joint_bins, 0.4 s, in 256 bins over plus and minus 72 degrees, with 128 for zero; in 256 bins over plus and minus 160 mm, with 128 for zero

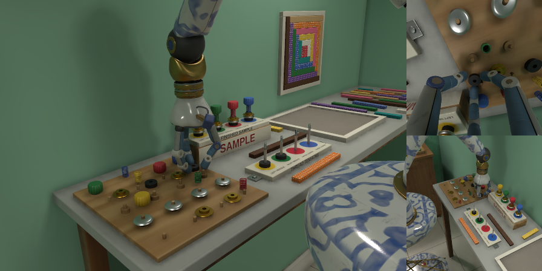R joints -27 40 -15 103 14 39 -47, 507 125 24, -1 -1 -100, 63 78 -1, 27, tips 0 -22 147, 18 10 147, -19 11 147. Torso joints 529. Base. Camera -80 468 314, 80 -51 -32, -54 -84 -4

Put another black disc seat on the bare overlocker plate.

128 128 128 128 128 128 128 11 128 131 127 125 126 127 131 127 126 128 128 128 128
